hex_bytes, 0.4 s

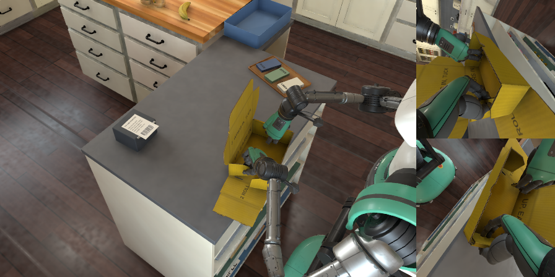R 259 970 855, 16 81 56, -62 53 -58, 17, tips 16 34 122, 24 62 124, 7 69 123, -10 44 56, -22 42 51. L 126 970 689, -52 84 18, -33 -1 -94, 0, tips 17 -41 124, 22 -54 126, 7 -51 124, -10 -43 56, -22 -42 51. Base. Camera 1871, 0 76 65, 100 0 0

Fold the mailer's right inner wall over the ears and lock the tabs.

7F97FE8057D87F97DDFBA7F77F080F800800800802817817800800800800800800800800800800800800FFF7EB85C8558017EB8168067D2828800800800800800800800800800
